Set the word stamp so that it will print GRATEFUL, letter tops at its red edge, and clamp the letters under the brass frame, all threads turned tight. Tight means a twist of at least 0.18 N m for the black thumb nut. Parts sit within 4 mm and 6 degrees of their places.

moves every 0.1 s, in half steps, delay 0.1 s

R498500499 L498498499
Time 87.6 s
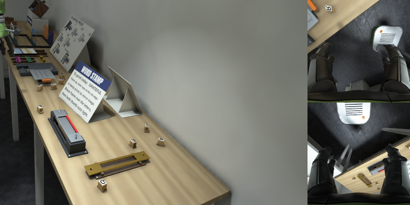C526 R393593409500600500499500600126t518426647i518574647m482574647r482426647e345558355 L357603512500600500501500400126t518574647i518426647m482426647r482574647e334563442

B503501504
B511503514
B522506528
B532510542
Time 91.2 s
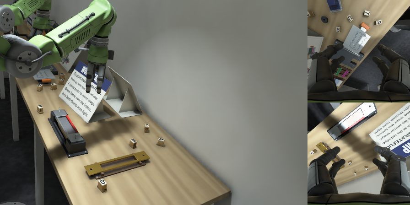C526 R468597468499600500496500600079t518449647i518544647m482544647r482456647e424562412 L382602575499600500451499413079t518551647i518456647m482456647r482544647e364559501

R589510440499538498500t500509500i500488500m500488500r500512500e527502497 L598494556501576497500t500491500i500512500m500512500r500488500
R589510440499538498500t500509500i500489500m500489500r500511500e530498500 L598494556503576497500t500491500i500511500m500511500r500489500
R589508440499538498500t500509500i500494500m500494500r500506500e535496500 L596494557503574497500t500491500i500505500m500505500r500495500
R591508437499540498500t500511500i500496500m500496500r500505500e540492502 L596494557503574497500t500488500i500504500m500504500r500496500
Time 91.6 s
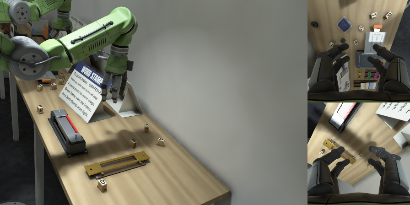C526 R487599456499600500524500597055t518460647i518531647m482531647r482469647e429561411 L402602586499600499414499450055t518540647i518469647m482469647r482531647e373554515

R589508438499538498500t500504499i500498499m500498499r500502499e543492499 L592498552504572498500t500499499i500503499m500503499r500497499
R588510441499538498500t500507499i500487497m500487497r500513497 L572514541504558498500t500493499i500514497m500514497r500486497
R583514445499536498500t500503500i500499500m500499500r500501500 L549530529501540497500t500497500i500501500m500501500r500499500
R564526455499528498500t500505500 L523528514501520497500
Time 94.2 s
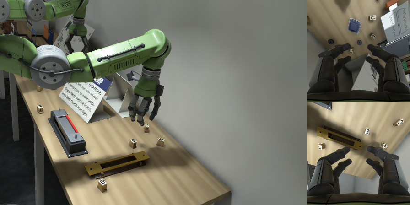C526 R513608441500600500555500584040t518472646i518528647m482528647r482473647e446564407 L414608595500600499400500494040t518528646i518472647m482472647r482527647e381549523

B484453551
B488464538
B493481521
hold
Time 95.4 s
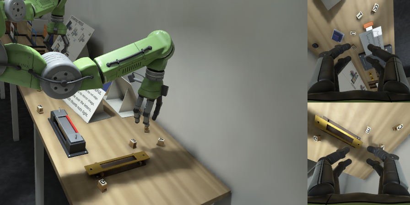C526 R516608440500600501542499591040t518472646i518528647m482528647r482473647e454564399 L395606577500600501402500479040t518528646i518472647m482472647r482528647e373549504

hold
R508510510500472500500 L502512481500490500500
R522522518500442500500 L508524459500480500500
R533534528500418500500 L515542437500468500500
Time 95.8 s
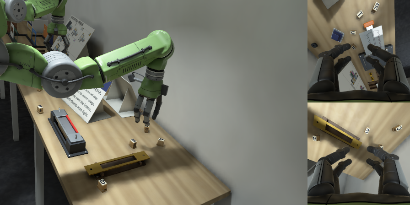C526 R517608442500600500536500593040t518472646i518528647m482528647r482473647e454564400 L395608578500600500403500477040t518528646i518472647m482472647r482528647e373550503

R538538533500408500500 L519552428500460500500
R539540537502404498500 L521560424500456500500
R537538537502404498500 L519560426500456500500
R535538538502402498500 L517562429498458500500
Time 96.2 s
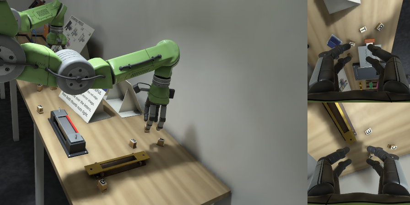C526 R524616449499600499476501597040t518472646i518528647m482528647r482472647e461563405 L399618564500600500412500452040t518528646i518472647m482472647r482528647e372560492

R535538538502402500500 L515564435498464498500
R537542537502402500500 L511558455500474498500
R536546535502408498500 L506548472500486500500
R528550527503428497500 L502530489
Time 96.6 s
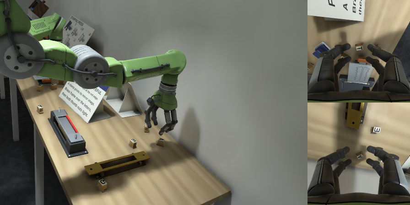C526 R531625457499600499420500560040t518472646i518528647m482528647r482472647e469560412 L402631552500600500427500432040t518528646i518472647m482472647r482528647e371569482

R516548517503454497500 L499516496
R508534507502478498500
R502518502502492498500 L498500498
hold
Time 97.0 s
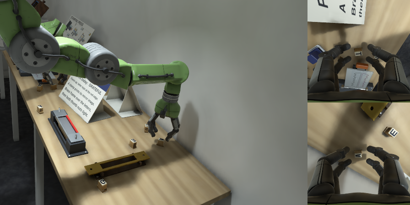C526 R535634461499600499404500527040t518472646i518528647m482528647r482472647e474559416 L403635551500600500428499430040t518528646i518472647m482472647r482528647e371571480

R497502497
hold
hold
hold
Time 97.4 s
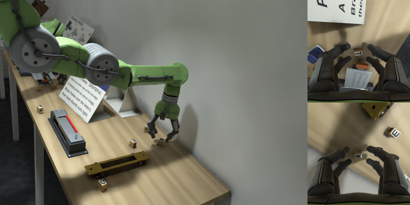C526 R536635461500600500404500526040t518472646i518528647m482528647r482472647e474559416 L403635551500600500428500430040t518528646i518472647m482472647r482528647e371571481

hold
L499514496500498500500t500498500i500503500m500503500r500498500
L501528496i500504499m500504499r500496499
L503536495t500494499i500509498m500509498r500490498
L502532498502500498500t500499500i500501500m500501500r500499500
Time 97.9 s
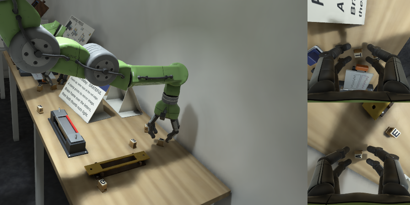C526 R536635461500600500404500526040t518472646i518528647m482528647r482472647e474559416 L403638551500600499429499430037t518527646i518474647m482474647r482526647e371572481

L500524498t500496499i500505499m500505499r500495499
L498514498t500501501i500497501m500497501r500504501
Li500497501m500497501
hold
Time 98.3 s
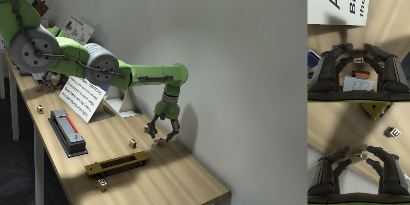C526 R536635461500600500404500526040t518472646i518528647m482528647r482472647e474559416 L403644551501600500429500430030t518524646i518478646m482478646r482522646e371574481

L500500498
Lt500495500i500505500m500505500r500495500
Lr500495500
Lt500494500i500506500m500506500
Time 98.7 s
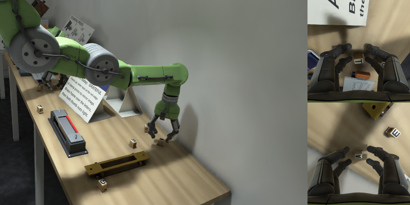C526 R536635461500600500404500526040t518472646i518528647m482528647r482472647e474559416 L403644551501600500429500430032t518524647i518476647m482476647r482524647e371574481

Lt500495500i500505500m500505500r500495500
Lt500495500i500505500m500505500r500495500
Lt500495500i500505500m500501500r500498500
Lt500495500i500505500r500501500
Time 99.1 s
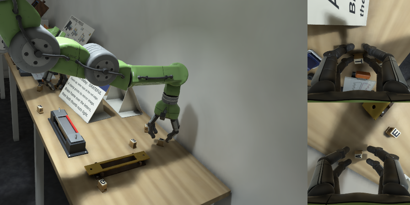C526 R536635461500600500404500526040t518472646i518528647m482528647r482472647e474559416 L403644551501600500429501430018t518517647i518483647m482481647r482519647e371574481

Lt500495500i500505500
Lt500495500i500506500
Lt500495500i500506500
Lt500495500i500506500
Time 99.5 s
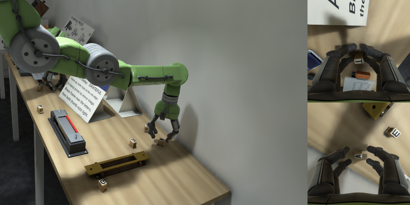C526 R536635461500600500404500526040t518472646i518528647m482528647r482472647e474559416 L403644551501600500429500430004t518510647i518489647m482481647r482521647e371574481

Lt500495500i500506500r500499500
Lt500498499i500504498m500507498r500494498
Lt500495496i500509495m500512496r500488496
Lt500498498i500504497m500506498r500494498
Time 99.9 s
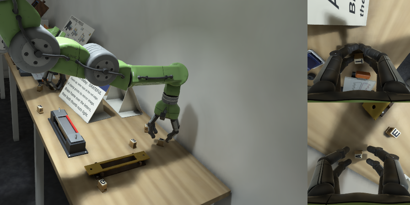C526 R536635461500600500404500526040t518472646i518528647m482528647r482472647e474559416 L403644551501600500429500430000t518506647i518493647m482482647r482520647e371574481

Li500503498
hold
Lt500498499
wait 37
R499512496t500501500i500498500m500498500r500502500 L498470498
R501528496500498500500i500497499m500497499r500503499 L498440498
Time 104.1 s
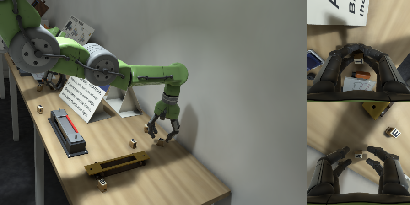C526 R536635461500600500404500526040t518472646i518528647m482528647r482472647e474559416 L403644551501600500429500430000t518507646i518494646m482483647r482519646e370573480

R499536494t500505499i500491498m500491498r500509498e507504505 L500410498e502466502
R499532496t500501500i500499500m500499500r500501500e509496506 L501398494500504500500e503476503
R499524496t500504499i500494499m500494499r500506499 L511400475500526502500
R500514498t500501501i500500501m500500501r500500501 L520420451498552502500
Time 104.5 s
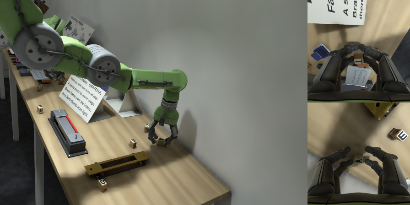C526 R536642460500600500403500526031t518475646i518522646m482522646r482478646e475559416 L403628550501600501428501430000t518507646i518494646m482483647r482519646e370569480

R500504498t500504501i500496501m500496501r500504501 L532450428498576500500
R498500498t500503501i500497501m500497501r500503501 L538478412498594500500
Rt500505500i500495500m500496500r500505500 L541496405498602500500
Rt500506500i500494500m500495500r500506500 L541498405500604500500
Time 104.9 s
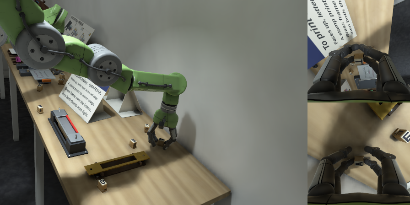C526 R536644460500600500403500526026t518478647i518520647m482520647r482480647e476559417 L409618538501600501404501471000t518507646i518494646m482483647r482519646e369567472

Rt500506500i500495500m500499500r500501500 L541500405500604500500
Rt500505500i500495500 L543500405498604500500
Rt500506500i500495500r500500499 L541500405498604500500
Rt500505500i500495500 L541498405498602500500
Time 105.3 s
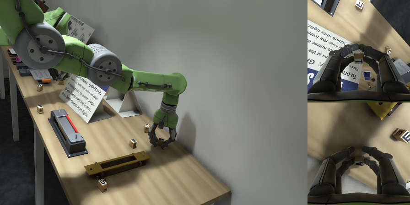C526 R536644460500600500403500526013t518485647i518514647m482519647r482481647e476559417 L418617519500600501410500543000t518507646i518494646m482483647r482519646e366566461

Rt500505500i500495500 L541498405498602500500
Rt500505500i500495500 L541500405498602500500
Rt500505500i500494500 L539500406498602498500
Rt500501499i500498499m500497499r500502499 L540498408500602498500e497508488
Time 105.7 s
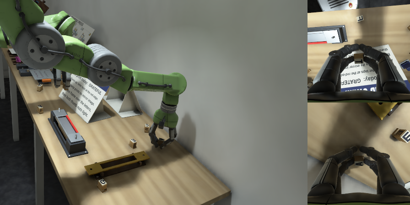C526 R536644460500600500403500526000t518492647i518508647m482519647r482481647e476559417 L427617497500600501469499595000t518507646i518494646m482483647r482519646e363564455

Rt500503498i500494497m500492497r500507498 L540498408500602498500e503508493
Rt500507496i500490494m500486495r500513496 L542500407498602500500e507502496
Rt500509495i500487493m500484494r500516494 L541500405498602500500e514498497
Rt500502499i500497498m500494498r500506498 L540504408498600500500e518504496
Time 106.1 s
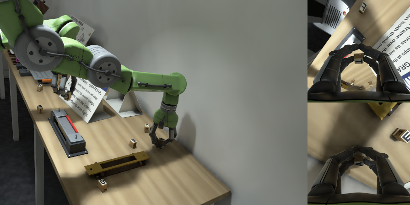C526 R536644461500600500403500526000t518493646i518506646m482518646r482482646e476560417 L435617481500600501532499595000t518507646i518494646m482483647r482519646e363564453

Ri500498500m500495499r500505499 L535518417498592498500e518508496
Rt500501500i500499500e502498502 L530536430498578498500e518512496
Rt500501499i500498499 L517552455498548498500
Rt500501499 L506554480498520498500
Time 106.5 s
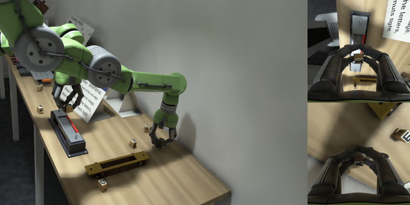C526 R536644460500600500403500526000t518493646i518506646m482518647r482482647e476560417 L443622462500600501585500552000t518507646i518494646m482483647r482519646e367567452

L501540496
Rt500502500i500497499 L500520502500500498500
L498508502
hold
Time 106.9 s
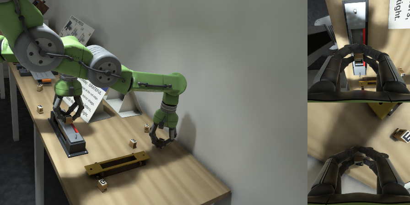C526 R536644460500600500403500526000t518493646i518506646m482518647r482482647e476560417 L444630461500600500588500548000t518507646i518494646m482483647r482519646e367569452

Rt500502499
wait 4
L496500501
hold
hold
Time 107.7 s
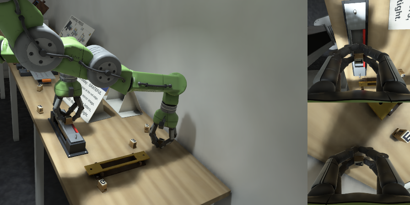C526 R536644460500600500403500526000t518493646i518506646m482518647r482482647e476560417 L444630461500600500587500549000t518507646i518494646m482483647r482519646e367569452

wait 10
L499504496500502500500
L501508496500504500500
L499512496
L498512498
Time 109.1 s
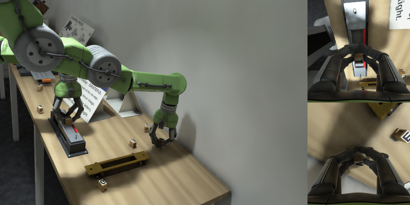C526 R536644460500600500403500526000t518493646i518506646m482518647r482482647e476560417 L444631461500600500588500547000t518507646i518494646m482483647r482519646e367569452

L498512498
L498508498
L498506500
L498502500
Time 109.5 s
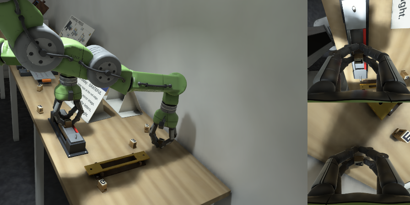C526 R536644460500600500403500526000t518493646i518506646m482518647r482482647e476560417 L444633461500600500588500547000t518507646i518494646m482482647r482519646e367570452

hold
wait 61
Lt500501500i500499499m500504499r500497499
Lt500509501i500491501m500499500r500501500
Lt500515501i500485501m500495500r500504500
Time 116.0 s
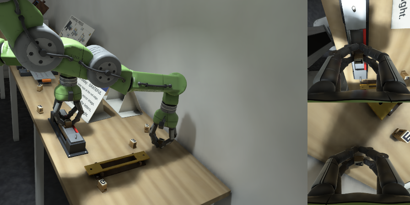C526 R536644460500600500403500526000t518493646i518506646m482518647r482482647e476560417 L444634461500600500588500547000t518507646i518493646m482482647r482519646e367570452

Lt500515500i500485501m500494500r500504500
Lt500509500
hold
Lm500499500
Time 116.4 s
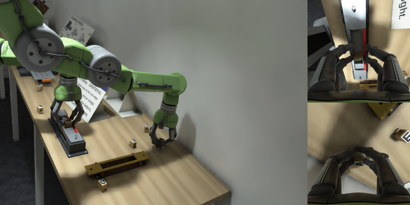C526 R536644460500600500403500526000t518493646i518506646m482518647r482482647e476560417 L444634461500600500588500547028t518523647i518479647m482477647r482523646e367570452

Li500499500
R489480498500498500500
R479460496500494500500
R449450492500486500500
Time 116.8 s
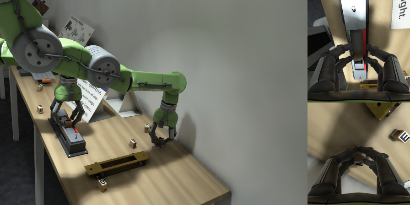C526 R535642460500600500403500525000t518493646i518506646m482518647r482482647e475560416 L444634461500600500588500547031t518523647i518477647m482476647r482523646e367570452

R419456487500478500500
R399466485498472500500
R393472486498470500500
R391474487498470502500
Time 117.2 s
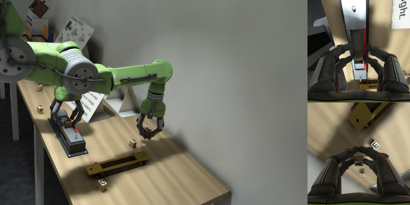C526 R519633458501600500400501509000t518493646i518506646m482518647r482482647e461565409 L444634461500600500588500547031t518523647i518477647m482476647r482523646e367570452

R393476486498470502500
R395476486498468502500
R394476484498468502500e435494457 L498498498t500501500i500498500m500499500r500502500e500502500
R392476484498470502500e464494475 L498476498t500505500i500495500m500496500r500505500e500492500
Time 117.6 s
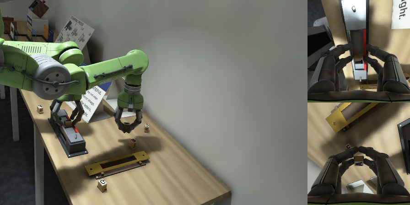C526 R498628455501600500401501488000t518493646i518506646m482518647r482482647e446567400 L444634461500600500588500547031t518523647i518477647m482476647r482523646e367570452

R392476484498470502500 L497450503500496500500
R392476484500468502500 L483440524500468500500t500503500i500497500r500503500
R392476482500468502500 L463448549500434500500
R392474484500470502500 L449468566500410500500
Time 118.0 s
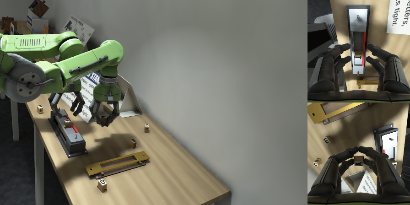C526 R477623452501600500406501467000t518493646i518506646m482518647r482482647e433567390 L442625464500600500581500559040t518528647i518472647m482473647r482528647e366568453

R393476486498470502500 L443490576500398500500
R401494486498472502500 L439504580500394502500
R415518487498474502500 L440506580500392502500
R443540492498484502500 L441508580500392502500
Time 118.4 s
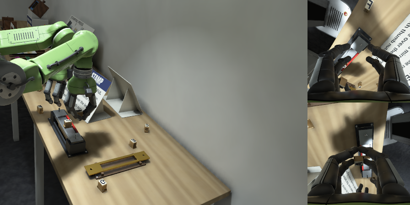C526 R455621449501600500415501447000t518493646i518506646m482518647r482482647e425566378 L429623481501600499513501599040t518528647i518472647m482472647r482528647e358570452

R474550495500492502500 L441508580500392502500
R493542497 L441508580500392502500e495508497
R500524498 L441506580502394502500e500506500
R498508500 L441508580503394503500e505506503
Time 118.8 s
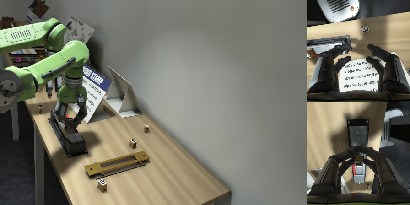C526 R451629448500600500417500444000t518493646i518506646m482518647r482482647e425568376 L419624496501600499449501586040t518528647i518472647m482472647r482528647e357572451

Re500502500 L440506580500392502500e510512510
L440506580500392502500
L441506578500394502500
R500500498 L441506578502394502500
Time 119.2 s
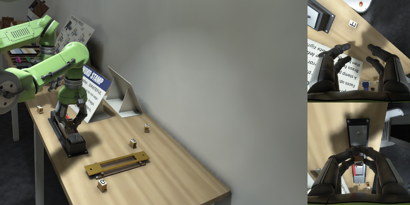C526 R451630449500600500417500444000t518493646i518506646m482518647r482482647e425569376 L407626512501600499404501528040t518528647i518472647m482472647r482528647e358574453

L441506580502394502500
L441506580500394502500
L441506578500394502500
L441506578500394502500
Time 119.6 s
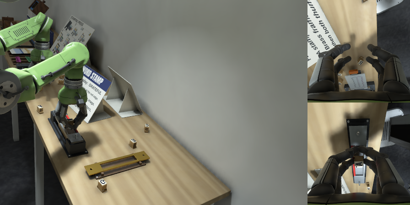C526 R451630449500600500417500444000t518493646i518506646m482518647r482482647e425569376 L395627529501600499411500455040t518528647i518472647m482472647r482528647e361577459

L443508578502394502500e507502550
L451520566502410502500
L461534547502434502500
L477534525502462502500
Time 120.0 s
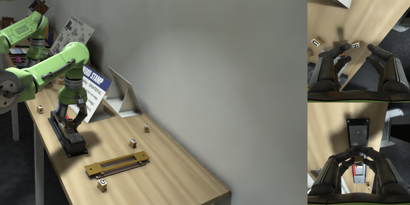C526 R451630449500600500417500444000t518493646i518506646m482518647r482482647e425569376 L384631543500600499459499409040t518528647i518472647m482472647r482528647e363578470

L492522510
L500508500502498500500
L501502496
hold
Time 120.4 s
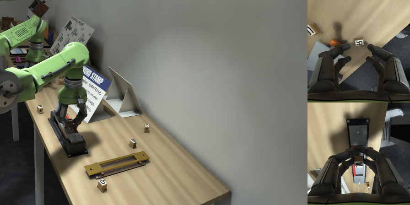C526 R451630449500600500417500444000t518493646i518506646m482518647r482482647e425569376 L382635546500600500470500405040t518528647i518472647m482472647r482528647e363580472

hold
hold
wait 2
L502498498
hold
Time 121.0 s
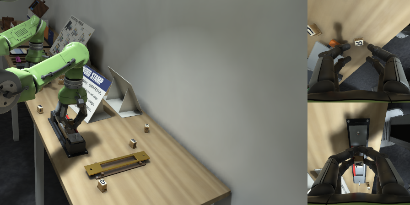C526 R451630449500600500417500444000t518493646i518506646m482518647r482482647e425569376 L382635546500600500470500405040t518528647i518472647m482472647r482528647e363580472

hold
hold
L500498498
hold
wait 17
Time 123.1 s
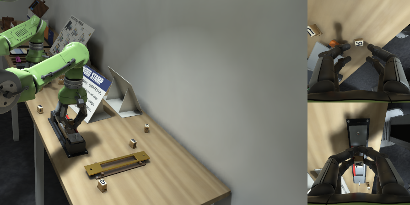C526 R451630449500600500417500444000t518493646i518506646m482518647r482482647e425569376 L382635546500600500470500405040t518528647i518472647m482472647r482528647e363580472

hold
hold
hold
hold
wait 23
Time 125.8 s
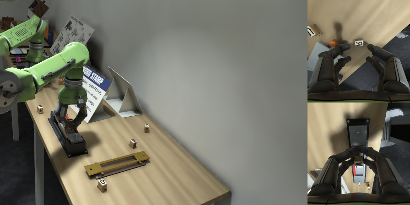C526 R451630449500600500417500444000t518493646i518506646m482518647r482482647e425569376 L382635546500600500470500405040t518528647i518472647m482472647r482528647e363580472

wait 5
R498502500 L497514497t500498500i500501500m500502500r500499500
R497506503500502500500 L497528497t500497499i500503499m500504499r500497499
R497508505 L497536497t500494498i500509498m500509498r500491498
R499508504 L500532498t500499500i500502500m500502500r500499500
R498508500 L499524496t500496499i500506499m500506499r500495499
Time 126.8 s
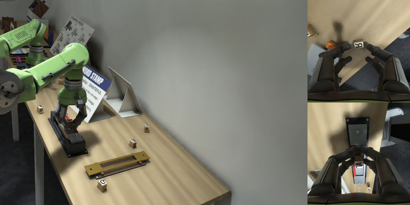C526 R451631449500600500417500445000t518493646i518506646m482518647r482482647e425569377 L382639546500600500470500405034t518525646i518475646m482476646r482525646e362581471

R498508498 L500514498t500500501i500500501m500500501r500500501
R500508498 Lt500497501i500503501m500504501r500497501
R500510498m500494498r500505498 Lt500497501i500503501m500503501r500497501
Lt500496500i500504500m500505500r500496500
